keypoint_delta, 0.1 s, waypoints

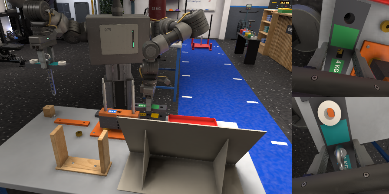R -414 264 857, 0 100 0, -16 0 -99, 50. L 24 506 929, 0 100 0, -16 0 -99, 50. Base. Camera 591, 1 44 90, 100 -1 0

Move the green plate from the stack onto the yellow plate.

R500496502499500490502499509 L500536501502499510499499491 B501500500
